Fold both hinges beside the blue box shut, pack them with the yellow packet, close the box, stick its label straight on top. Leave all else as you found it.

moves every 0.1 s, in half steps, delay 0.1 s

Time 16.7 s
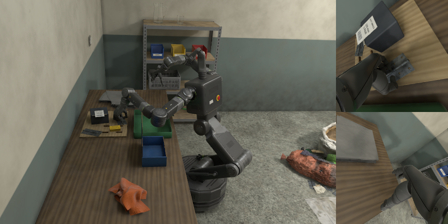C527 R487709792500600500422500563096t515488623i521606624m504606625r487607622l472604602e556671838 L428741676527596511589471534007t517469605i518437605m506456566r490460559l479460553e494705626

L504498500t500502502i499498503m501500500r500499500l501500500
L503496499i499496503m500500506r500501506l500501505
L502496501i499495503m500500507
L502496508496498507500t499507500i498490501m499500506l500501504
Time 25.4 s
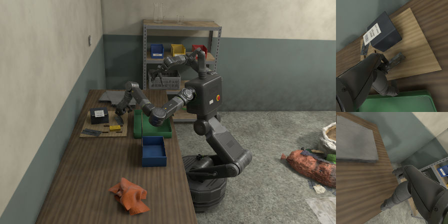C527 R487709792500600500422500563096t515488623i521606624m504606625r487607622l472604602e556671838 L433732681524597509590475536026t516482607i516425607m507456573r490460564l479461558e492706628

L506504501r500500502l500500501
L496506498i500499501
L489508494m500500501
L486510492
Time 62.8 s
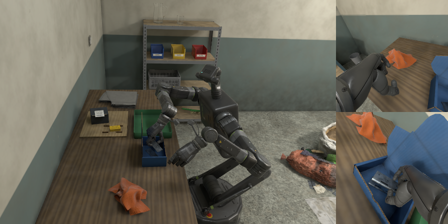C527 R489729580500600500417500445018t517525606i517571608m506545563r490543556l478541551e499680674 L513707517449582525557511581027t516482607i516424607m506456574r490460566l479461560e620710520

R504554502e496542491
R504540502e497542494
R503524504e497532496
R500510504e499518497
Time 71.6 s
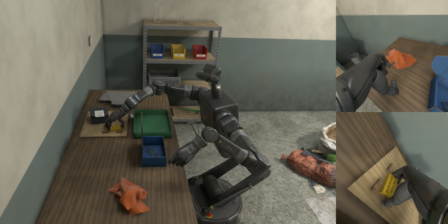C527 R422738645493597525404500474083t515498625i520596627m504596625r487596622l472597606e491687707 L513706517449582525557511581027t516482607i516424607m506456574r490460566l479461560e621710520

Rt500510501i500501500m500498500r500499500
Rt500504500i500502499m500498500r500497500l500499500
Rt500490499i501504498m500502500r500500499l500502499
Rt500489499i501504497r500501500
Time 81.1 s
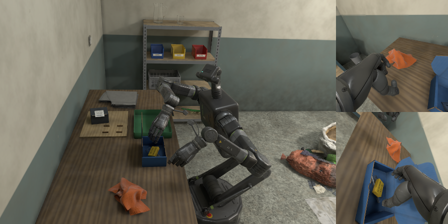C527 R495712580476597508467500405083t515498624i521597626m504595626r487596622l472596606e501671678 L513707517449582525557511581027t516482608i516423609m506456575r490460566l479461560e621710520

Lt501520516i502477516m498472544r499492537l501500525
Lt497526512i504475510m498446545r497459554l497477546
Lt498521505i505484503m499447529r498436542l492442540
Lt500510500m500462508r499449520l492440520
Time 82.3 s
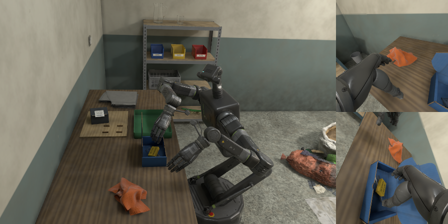C527 R500713582476597508469500405083t515498624i521596626m504595626r487596622l472596606e504671680 L520707519449582524556511582096t515512623i521395624m504394625r487393622l473399604e626710523

B468484511
B482491506
hold
hold
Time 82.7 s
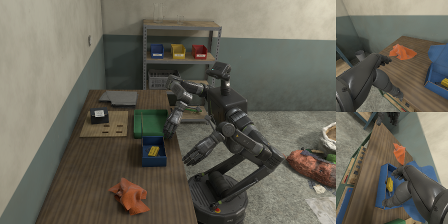C527 R514711589475596507471499404083t515498624i521596626m504595626r487596622l472596606e514671686 L536705527447582522554512583096t515512623i521395624m504394625r487393622l473399604e641710533

hold
hold
hold
hold
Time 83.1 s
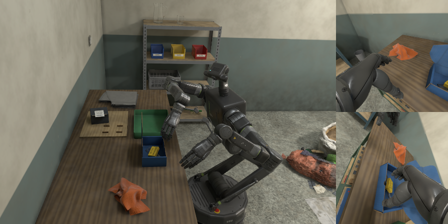C527 R512712588475597507471500404083t515498624i521596626m504595626r487596622l472596606e514671685 L533707525448582523554511583096t515512623i521395624m504394625r487393622l473399604e640710533

hold
hold
hold
hold
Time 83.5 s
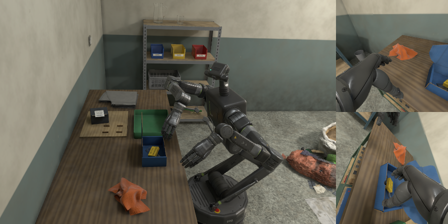C527 R512712588475597507471500404083t515498624i521596626m504595626r487596622l472596606e514671685 L533707526448582523554511583096t515512623i521395624m504394625r487393622l473399604e641710533

R492496523489512499500t500504500i500498500m500497500r500497500l501493503 L492488507501498503500t500497501i500503501m500503500r500503500l499504502
R479494541478524499500t500505500i500492500m500496500r500495500 L482482508503496506500t500491502i500509501m500509500r500509500l500509504
R472494551471528498500t500505500i500491500m500496500r500495500 L475480512505496507500t500489501i500511501m500512500r500511500l500511505
R475496550472528496500t500505500i500496500m500495500r500495500 L478480511505496507500t500488501i500512500m500512500r500511500l500505502
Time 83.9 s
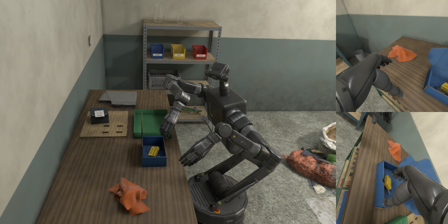C527 R509712593476597500461490408075t515502624i521591626m504592626r487592622l473590609e512671691 L531705526445580523552511585092t515507624i521401626m504399625r488399622l473407608e639708532

R476496548474528497500t500505500i500497500m500495500r500496500 L479480509505496507500t500490500i500510500m500512500r500511500l499502501
R476496548473528499500t500501500i500501500m500500499 L477480508505496507500t500498500i500501500m500501500r500506500l500499500
R476496548474528497500t500509500i500495500m500499499r500498500 L477482508505496507500t501483500i500508500m500504500r500505500l500501500
R476496548474528497500t500501500i500499500m500498500 L476484510504496509500t500498500i500503500m500503500
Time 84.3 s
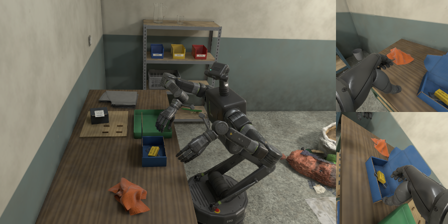C527 R504711602476596485443474422067t515506624i521587626m504589625r487588622l473589609e508673704 L525701528441577525549510586072t515497625i521410626m504410626r488411622l472410609e637703531

R476496548474528497500t500508500i500497500 L476486510504496509500t500498500
R478496547474528497500t500497500i500501500 L475490512505496507500t500492499i500505500m500505500
R477496546474530497500 L475492512505496507500t500501500i500499500m500501500l499495499
R477496542473530499500t500496500 L476492510505496507500
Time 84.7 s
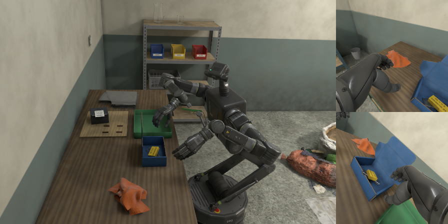C527 R499711611474592472428462442061t515510624i521585626m504586625r487587622l473589609e505677715 L520699530436572526546510588057t515488625i521417626m504415626r488413622l473415610e635699530

R478498540473528499500 L476490510504494509500t500506500
R480498537474528497500 L476492510504494509500m500499500
R479496534472530496500 L475494512505496507500
R480496528471528498500 L474496511505496507500
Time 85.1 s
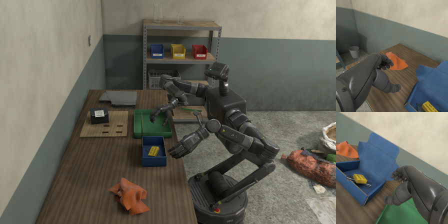C527 R493710620467585459417453470063t515508624i521586626m504586625r487587622l473589609e504683723 L513697532430567526542509590063t515492625i521414626m504414625r488413622l473411609e631694530

R482498524473528499500 L475498509505496507500
R483498523473530499500 L474498511504496509500
R486496517474528497500 L476498510504494509500
R485496515474528497500 L475498512504494509500
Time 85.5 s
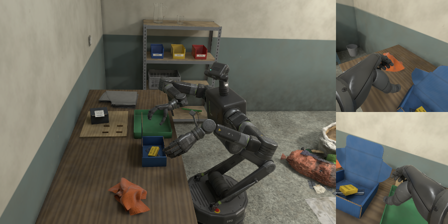C527 R489710623459577451413451495063t515508624i521586626m504586625r487587622l473589609e503687723 L508697533426562526539508592064t515493625i521414626m504414625r488413622l473411609e629691529

R485498510474528497500e499498481 L475500512505496507500
R486498508473528499500e503478474 L475500512505496507500
R488496505473528499500e505466471 L475502512507496508500
R488498500474528497500e506464464 L475504512505496507500
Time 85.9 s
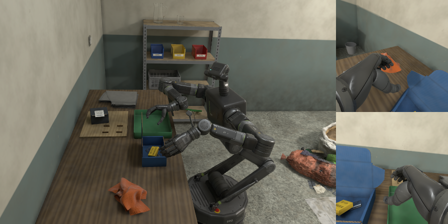C527 R485709625449567446414455525063t515508624i521586626m504586625r487587622l473589609e504685718 L501698535421556526535506593064t515493625i521414626m504414625r488413622l473411609e624686529

R489498496474528497500e508464456 L476504510504496509500
R489498494474528497500e510466453 L475506509504496509500
R490496492474530497500e511468451 L474506511505496507500
R490496490474530497500e513472448 L475506512505496507500
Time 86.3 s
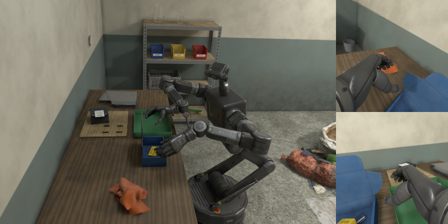C527 R482709623439558446421464550063t515508624i521586626m504586625r487587622l473589609e505678709 L495699537418551526532505595064t515493625i521414626m504414625r488413622l473411609e619682529

R491498488473528499500e516472447 L477508512505496507500
R492496486473528499500e519472444 L476510510505496507500
R492496486471528498500e522474444 L476512510504496509500
R492496486472528496500e523478446 L478516511504496509500
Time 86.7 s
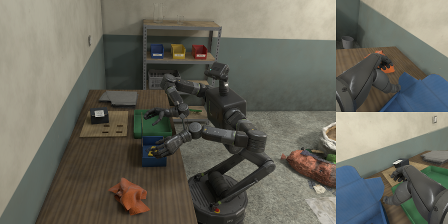C527 R479708620429548449434477571063t515508624i521586626m504586625r487587622l473589609e509672698 L490702539414545525529503596064t515493625i521414626m504414625r488413622l473411609e614681530

R492498486474530497500e521490445 L478518511505496507500
R492494486474528497500 L476516510505494507500
R492498486474528497500e503540458 L476518510505494507500
R491496488474526497500e500548463 L478514511503496506500
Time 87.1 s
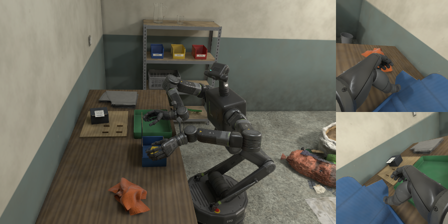C527 R477708617420541455448491585063t515508624i521586626m504586625r487587622l473589609e512672690 L485706540411540523526501597064t515493625i521414626m504414625r488413622l473411609e609681530

R495498493482516499500 L489508508
R500498500493506501500 L498502504
R503496504
L503496504
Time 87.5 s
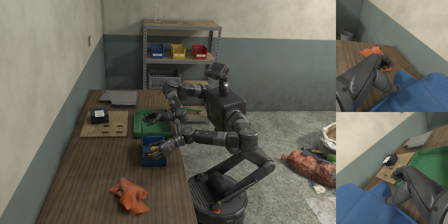C527 R476707616416537460457500590063t515508624i521586626m504586625r487587622l473589609e512678685 L483708541410538523525500597064t515493625i521414626m504414625r488413622l473411609e605681530

hold
hold
R484496487500502500500 L480496516502498501500
R471496475 L463494530502496501500
R474498469500504500500 L466496536500496500500
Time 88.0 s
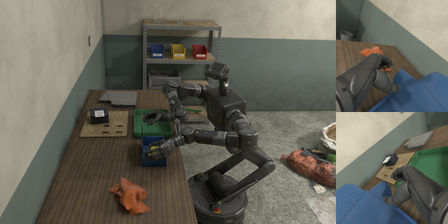C527 R475707615416537460457500590063t515508624i521586626m504586625r487587622l473589609e512678684 L482707542410537523524500597064t515493625i521414626m504414625r488413622l473411609e603680531

R489498471 L486496533
R503496474 L497496530500498500500
R507494479 L502496526
R507496483500502500500 L502496526500498500500
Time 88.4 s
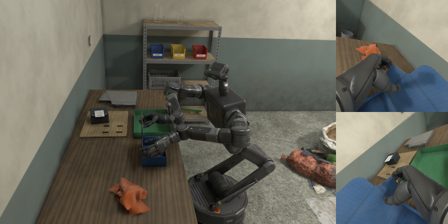C527 R471707608415537462459500591063t515508624i521586626m504586625r487587622l473589609e515679678 L477707548410538521522500598064t515493625i521414626m504414625r488413622l473411609e596677533

R509498487 L503496524
R516498488500498500500 L508496523m500505500
R520498488i501497500r501495500 L515496522499504502500i500505500m500508500r500502500
R526498489499494502500m500495499r501493500 L520496522499506502500m500510499r500504500
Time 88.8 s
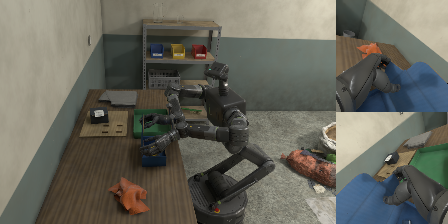C527 R472707606415538464461499592067t515508624i521590625m504590626r487592621l473589609e517680675 L478707551409538518520500598070t515493625i521409625m504407626r487410622l473411609e595676533

R528498490497492501500i501494500m500494499r501492500 L521496523500508500500i500508500m500511499
R530498491498492499500i500492500m500493499r501490501 L523496524500510500500i500509501m500512499r501505500
R529498493498492499500m500493499r501491501 L523498520500510500500i500508500m500511499
R528498495500490500500i500496500 L525498516500510500500i501505500m500509499
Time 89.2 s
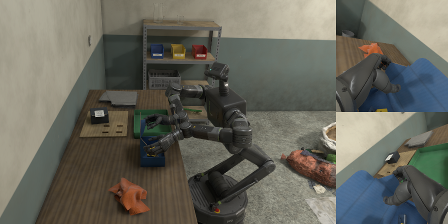C527 R477707604416538461457499591065t515507624i521587625m504588625r487588621l473589609e517679675 L482707553410538522523500597065t515493625i521414625m504412625r487414621l473411609e599677532

R528498495499490502500r501495500 L525496516500512500500
R520496497i500501500 L518496512m500504499r500499500
R509496500500496500500i500502500m500498500r501498500 L508496507i500499500r500498500
Ri500503500r500499500 Lm500501500
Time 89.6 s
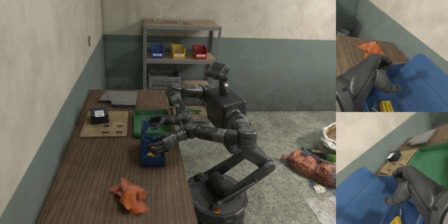C527 R482707603418537456453499588062t515507624i521584625m504585625r488583622l473589609e517678675 L487707556412538527529500596060t515493625i522418625m504418625r488415621l473411609e604679531

R501498503r500501500 Li499498500m501500500
Rm500499500 Li500498500m501499500
Rr500502500 Li500497500m501499500
Li500498500m500499500
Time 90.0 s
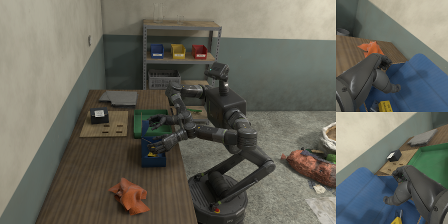C527 R482707603419538455452499588063t515507624i521586625m504585625r488584622l473589609e517678675 L487707556412538527530500596061t515493625i521416625m504417625r488413621l473411609e604679531

Rm500499500r500502500 Lm500500501
Lm500500501
hold
hold
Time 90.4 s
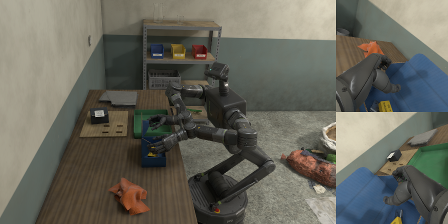C527 R482707603419538455452499587064t515507624i521586625m504586625r488586621l473589609e517678675 L487707556412538527530500595064t515493625i521414625m504413625r488413621l473411609e604679531

hold
R509498491498496499500 L506498510500510500500
R517498482498490499500 L511498517500518500500
R521498475500486500500 L515496522500518500500
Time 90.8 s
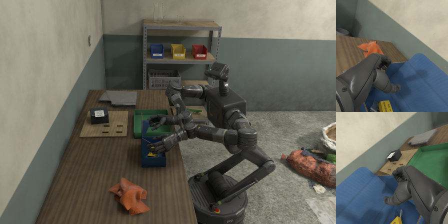C527 R482707602419538455451500587064t515507624i521586625m504587625r488587621l473589609e517678675 L487707557412538530532500595064t515492625i521413625m504413626r488413621l473411609e605680531

R519498474499486502500 L511496526500516500500
R515498474499486502500 L505498528500514500500
R511496476500486500500i499497501 L502498529499512502500i500503501
R506496485500490500500 L501498519499508502500i500504501
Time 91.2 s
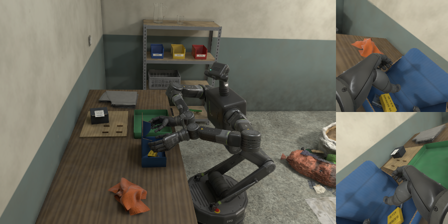C527 R486707596424537447443499582065t515507624i521589625m504586625r488587621l473589609e518678673 L489707562416538540543500590065t515492625i521411625m504414626r488413621l473411609e608681530

Rm500500501 L501498510500504500500m500499500
Ri500494500m500501500 Li500506500
Li500506500
Ri501494500m500501500 Li500506500
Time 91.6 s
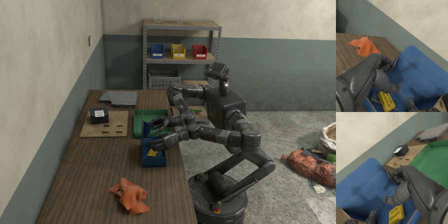C527 R487707594426537444439499579065t515507624i520589626m504585626r488587621l473589609e518678673 L489707564418537543546500589065t515493625i521411626m504414626r488413621l473411609e609681530

Rm500501500 Li500506500
Ri501495500
hold
Ri500495500 Li501506500
